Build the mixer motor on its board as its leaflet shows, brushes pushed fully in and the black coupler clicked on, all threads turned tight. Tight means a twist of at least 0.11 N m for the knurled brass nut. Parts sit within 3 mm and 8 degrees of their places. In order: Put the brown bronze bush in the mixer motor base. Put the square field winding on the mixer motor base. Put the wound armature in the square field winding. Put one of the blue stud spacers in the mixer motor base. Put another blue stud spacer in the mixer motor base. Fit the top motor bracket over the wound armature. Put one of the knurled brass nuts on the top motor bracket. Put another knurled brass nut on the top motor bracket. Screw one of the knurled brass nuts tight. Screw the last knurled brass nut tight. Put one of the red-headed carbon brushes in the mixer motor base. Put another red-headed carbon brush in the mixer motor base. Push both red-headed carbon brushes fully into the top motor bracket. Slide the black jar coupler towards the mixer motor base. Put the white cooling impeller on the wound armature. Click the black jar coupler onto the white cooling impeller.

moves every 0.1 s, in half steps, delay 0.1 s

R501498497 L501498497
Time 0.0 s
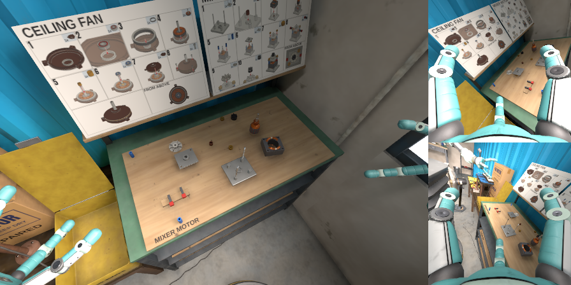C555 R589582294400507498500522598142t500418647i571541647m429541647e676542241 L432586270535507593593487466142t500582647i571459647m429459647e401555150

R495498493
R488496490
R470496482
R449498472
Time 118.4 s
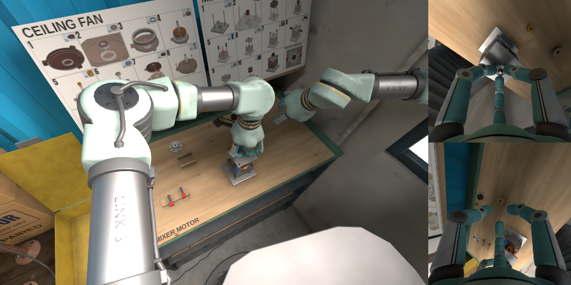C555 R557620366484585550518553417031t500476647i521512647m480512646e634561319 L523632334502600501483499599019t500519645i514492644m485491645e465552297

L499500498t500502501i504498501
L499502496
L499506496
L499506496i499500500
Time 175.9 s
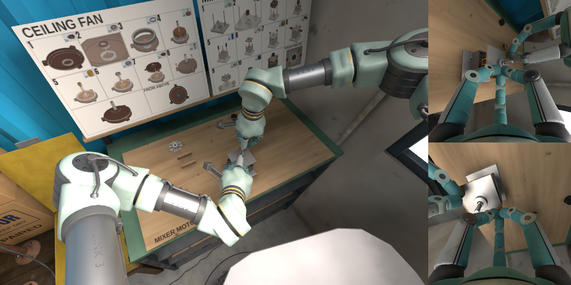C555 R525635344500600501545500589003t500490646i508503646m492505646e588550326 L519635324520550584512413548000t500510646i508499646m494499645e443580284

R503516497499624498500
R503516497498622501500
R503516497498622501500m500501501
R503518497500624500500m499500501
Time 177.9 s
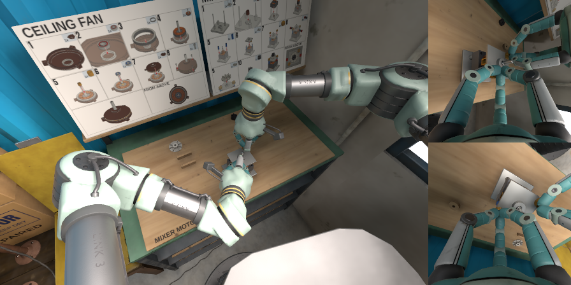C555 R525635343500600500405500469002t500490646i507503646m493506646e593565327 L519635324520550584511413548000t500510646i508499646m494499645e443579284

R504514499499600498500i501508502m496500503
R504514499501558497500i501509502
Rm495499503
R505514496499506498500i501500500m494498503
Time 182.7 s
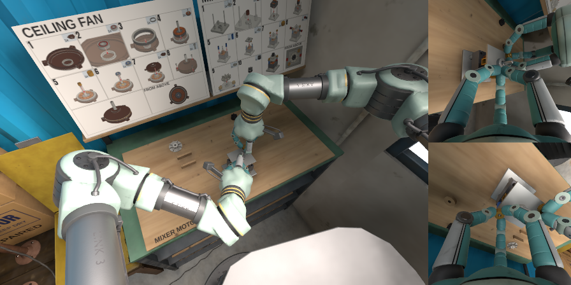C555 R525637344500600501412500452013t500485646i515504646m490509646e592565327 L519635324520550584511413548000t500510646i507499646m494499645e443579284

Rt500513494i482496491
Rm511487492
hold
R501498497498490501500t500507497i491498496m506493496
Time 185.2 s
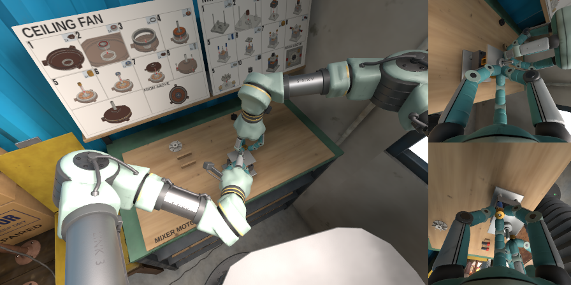C555 R525637344499600500528500404016t500483647i516508647m488507647e591559327 L519635324520550584511413548000t500510646i507499646m494499645e443579284

R502502499499524498500t500519491i477488486m518490488
R501500497499532498500t500519491i476488485m519489488
R501500497500534500500i476490485m518488487
R501500497500534500500t500517491i475491485m517486487
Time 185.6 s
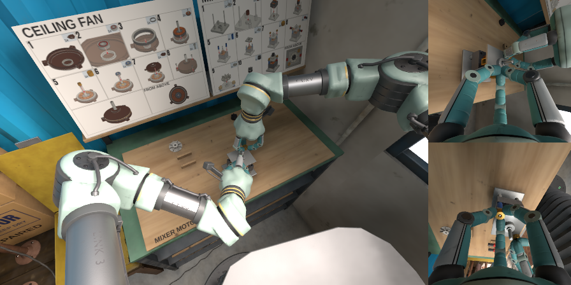C555 R525638344500600500513500401013t500486646i516505647m490509646e591560327 L519635324520550584511413548000t500510646i507499646m494499645e443579284

R502500495500534500500i474493485
R502500495500536500500
R502500495500536500500i472496485m516485488
R502500495500536500500
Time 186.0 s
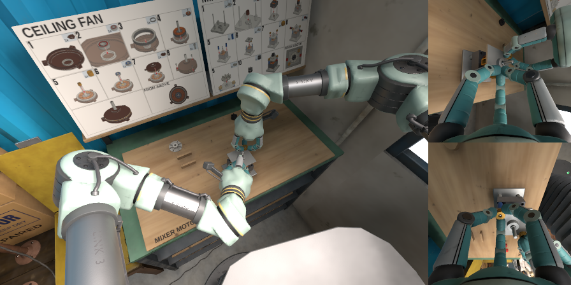C555 R525638344500600500491500400013t500487646i517502647m490509645e591560327 L519635324520550584511413548000t500510646i507499646m494499645e443579284

R502498495500534500500i471499485m515484488
R502498495498534501500
R502498495498534501500t501516491i470502485m514482488
R502498493498536501500
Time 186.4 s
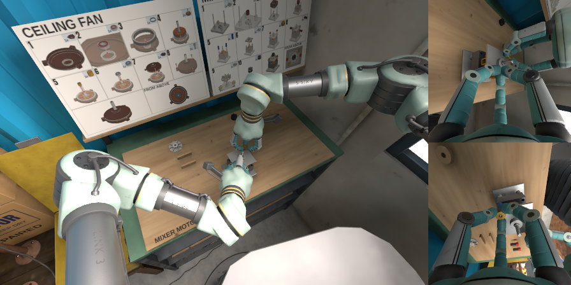C555 R525638344500600500470500405013t500487646i517500646m491510645e592561327 L519635324520550584511413548000t500510646i507499646m494499645e443580284

R502498493500534500500t501516492i469505485m513479488
R500498494500524500500
Rt501515492i470508486m512477487
hold
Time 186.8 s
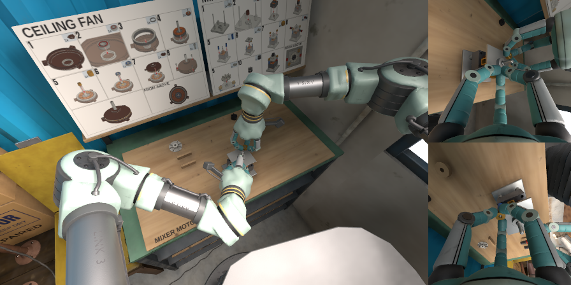C555 R525638344500600501454501411012t500487646i515498646m491511645e592562327 L519635324520550584512413548000t500510646i508499646m494499645e443580284

Rt501515492m512475487
Rt501515492m511474487
R498498494498492501500t501508496i485500493m507487494
R498494494498478501500t500500499i501500500m501500500
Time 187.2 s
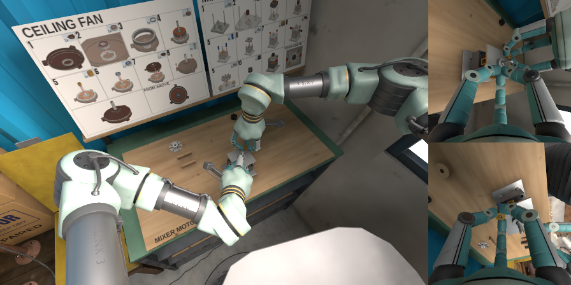C555 R525638344500600501454501411012t500487646i515498645m490511645e592562327 L519635324520550584512413548000t500510646i508499646m494499645e443579284

R498494494498456501500t500499500i501501500m499501500
R499494496498430501500t500498500i503502500m498502500
R499494496501412502500t500498500i503502500m497502500
R499496498501404502500t500497499i503505500m496501500
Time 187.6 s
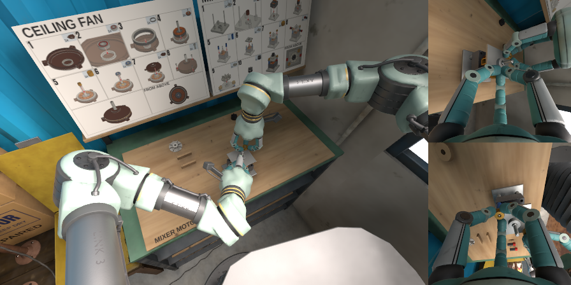C555 R525637344500600500485500401018t500483647i518499646m489512645e592561327 L519635324520550584511413548000t500510646i507499646m494499645e443580284

R501498497501422502500t500496500i501508501m496499501
R502498499500456500500t500497500i500508501m496498501
Rt500499500i499506501m497498501
R501498497500498500500m497499501
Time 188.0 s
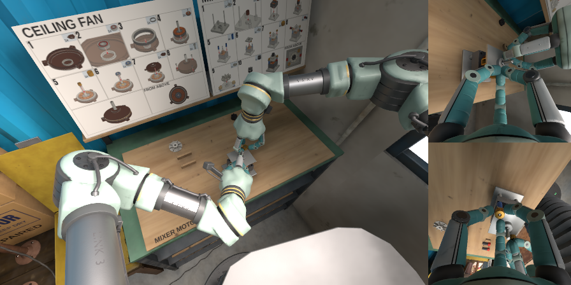C555 R525637344500600500527500404024t500479647i519507646m484511646e591559327 L519635324520550584511413548000t500510646i507499646m494499645e443579284

Rm498500500
Rt500504500i495499500m503498500
R502500499t500505500i495498500m504498500
R502502499t500505500i495498500m504498500
R502502499i495497500m505497500
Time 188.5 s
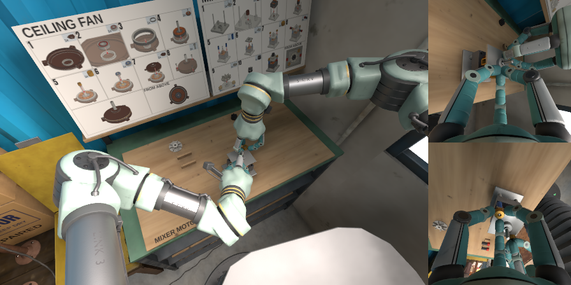C555 R525637344500600500527500404019t500483647i515508647m484509647e591559327 L519635324520550584511413548000t500510646i507499646m494499645e443579284

Rt500499500i499500500
Rt500504498i495497497m503498498
R499504498500502500500t500511495i487492493m511494493
R499502498500512500500t500517492i480488488m518490488
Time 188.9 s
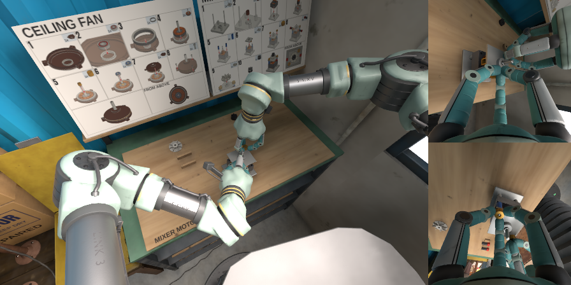C555 R525637344500600500527500404015t500483647i514508647m487507647e591559327 L519635324520550584511413548000t500510646i507499646m494499645e443579284

R499502498500524500500t500518491i479487486m519489487
R499500498500532500500t500517491
R501500497500534500500
R501500497500534500500m517488488
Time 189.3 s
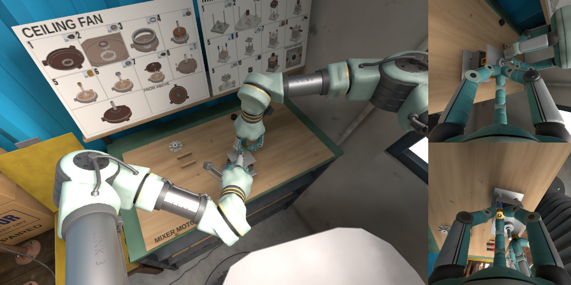C555 R525637344500600500515500401012t500485646i513507646m489507645e591559327 L519635324520550584511413548000t500510646i507499646m494499645e443579284

R501500497500534500500i478489486
R501500497500534500500
R501500497500534500500
R501500497500534500500i477492487m515485489
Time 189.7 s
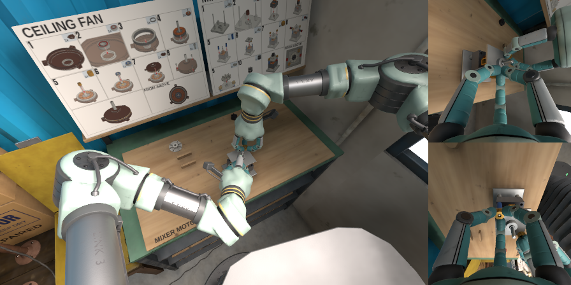C555 R525637344500600500494500400012t500485646i514505646m490509645e591560327 L519635324520550584511413548000t500510646i507499646m494499645e443579284

R501500497500534500500
R501500497500534500500i476494487m514484489
R501500497500534500500
R501500497500536500500i476495487m513482488
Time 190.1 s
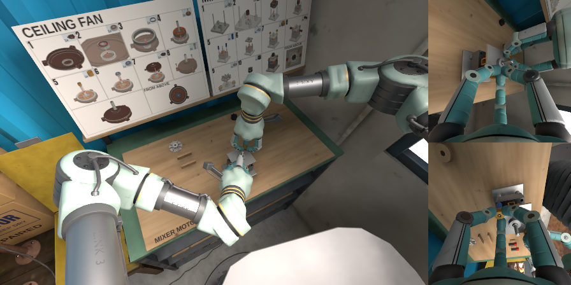C555 R525637344500600500472500404012t500485646i514504646m491509645e592561327 L519635324520550584511413548000t500510646i507499646m494499645e443579284

R501500497500534500500
R501500497500522500500i475496487m513481488
hold
hold
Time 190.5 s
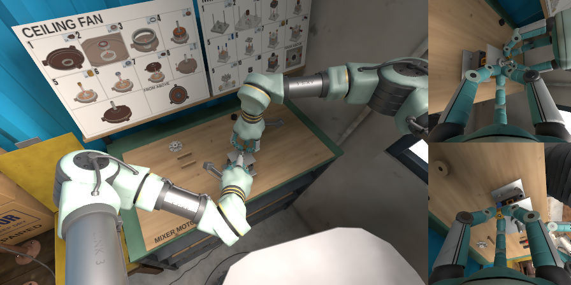C555 R525638344500600500454500411012t500485646i514504646m491509645e592562327 L519635324520550584511413548000t500510646i507499646m494499645e443579284

Rt501517491i475497487m512480488
hold
Rt500509496i488497495m508492495
R501498497t500499500i500499500m501501500
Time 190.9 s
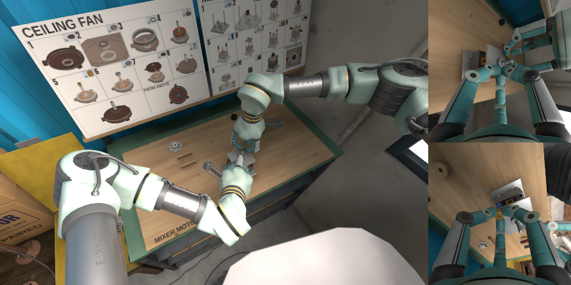C555 R525638344500600500453500412012t500485646i513505646m489508646e592562327 L519635324520550584511413548000t500510646i507499646m494499645e443579284

R501496497t500499500i502500500m500501500
R501494497t500498500i502501500m498501500
R502492499t500497500i503502500m497502500
hold
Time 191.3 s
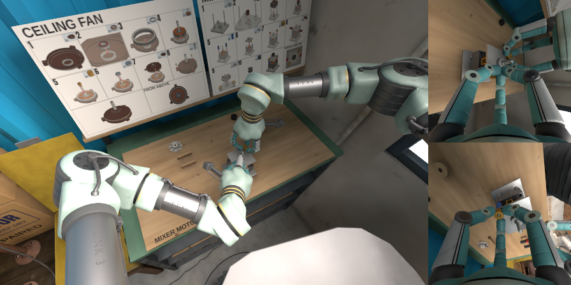C555 R525637344500600500453500412017t500482647i516505646m488510646e592562327 L519635324520550584511413548000t500510646i507499646m494499645e443579284

R500494500i502502500m498501500
Ri501503500m497500500
Ri500503500m497499500
R501496497i500503500 Lt500505500i501495501m494491502
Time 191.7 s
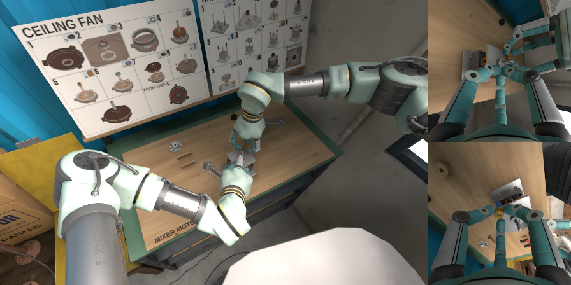C555 R525637344500600500453500412022t500480647i518507646m486511646e592562327 L519635324520550584511413548000t500510646i507499646m494499645e443579284

R501486497m498500501
R502474499500496504500 Li501494501m494490503
R502472499499484509500 Lt500501500i502493502m495490504
R504478499501472515500 L500502496t500498500i502493502m496491504
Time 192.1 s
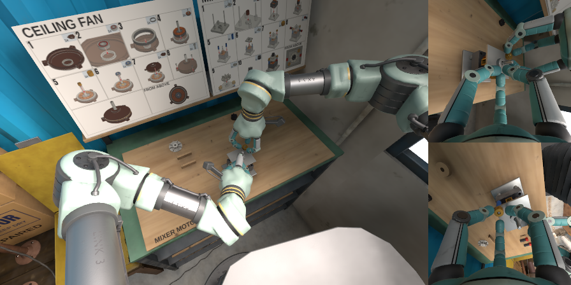C555 R525635344499600500454500411024t500480647i518510646m483511647e593561327 L519635325520550584511413548004t500515646i507499645m492498644e443579284

R503484497502464516500 L500492496i502492503m497491505
R504486499501462519500 L500482496494500500500t500498501i502492503m497492505
R503488497503462520500 L501480497485498499500t500498501
R503488497503462520500 L502480499474494499500m499497502
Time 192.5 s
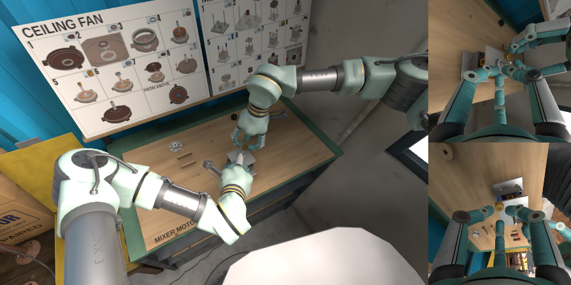C555 R525631344489599499473497404025t500480647i518510646m483511647e599560327 L519634325520551584512414549007t500513646i508494647m491493648e443578284

R503488497506462521500 L503484501463492499500t500498500i500502500m501501500
R502488499506462521500 L503490501459492499500i499504499m502504498
R502488499508464521500 L501494502457490499500
R504490499510464520500 L501496502458490501500m501503498
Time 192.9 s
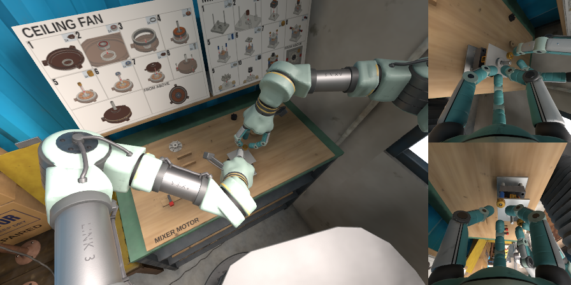C555 R525629344476597498498498400025t500480647i518510646m483511647e607562326 L519632325517567572509426566007t500511647i509493648m490492649e444567287

R503490497512464519500 L501496502456490502500i500501499
R506490498512464519500 L501496502456488502500t500499500m501502499
R506490498512464521500 L503496501456488502500
R507494497512464521500 L503496501458488503500
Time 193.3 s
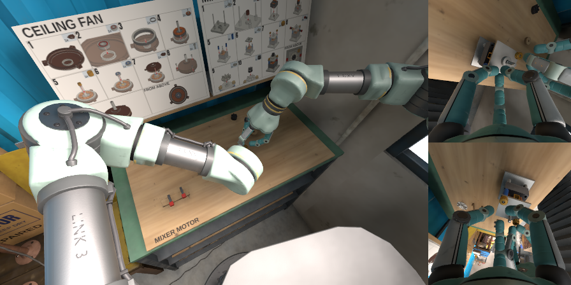C555 R525628344465594498522506403025t500480647i518510646m483511647e613564325 L519632325512585552504447585004t500510647i508495646m491495647e448554289

R510496498514466520500 L501498504459488505500
R510496498516466520500 L501498504459486505500
R512498498519466521500 L501498502457486506500
R512500498519466521500 L501498502460486507500
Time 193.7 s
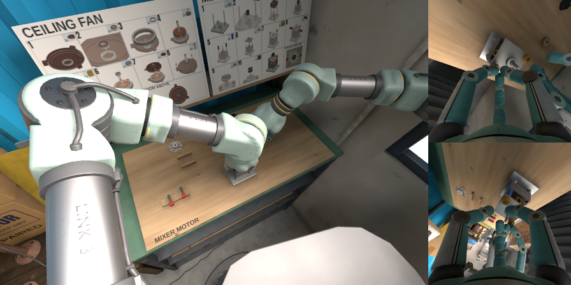C555 R527627344454589497542519411025t500480647i518510646m483511647e621568323 L519633325506596528497472596003t500510647i508495646m492495647e454546292

R510502498519468521500 L500498500466488506500
R508500499519468521500 L500498500472490506500
R506502498520470520500 L499498498480494503500
R503504497523470521500 L501498497488496502500
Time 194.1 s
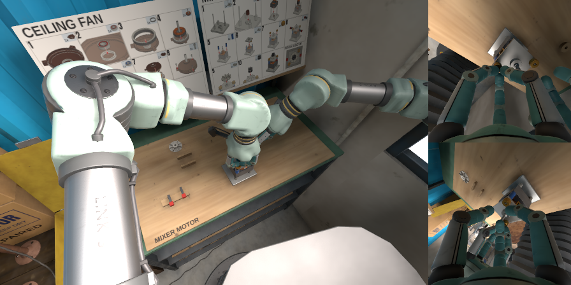C555 R528627344443582496556535425025t500480647i518510646m483511647e628572321 L519633326501600506490494599003t500510647i508495646m492495647e461544294

R503506497523470521500 L499498496494498500500
R501506497523470521500
R501506497525472521500
R501506497525474521500
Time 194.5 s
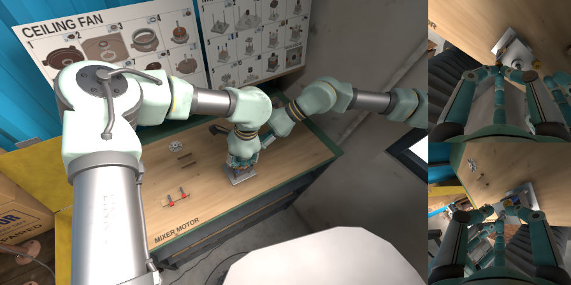C555 R529628344433574495563553444025t500480647i518510646m483511647e632577318 L519633325500600500488500599003t500510646i508495646m492496647e462544295

R500506496527474522500
R499506498527474522500
R499506498529474521500
R499506498529476521500
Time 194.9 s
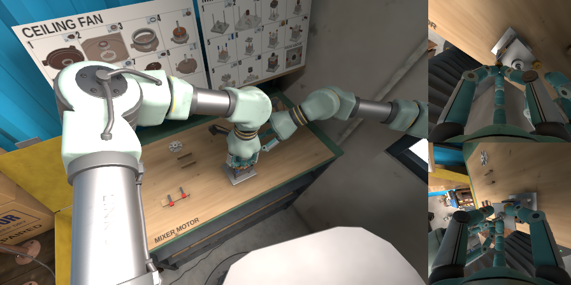C555 R529630344425565495563570466025t500480647i518510646m483511647e636583315 L519633325500600500488500599003t500510646i508495646m492496647e462545295

R501506497529478521500
R500506496527480520500
R499506496525482516500
R499504496520486514500
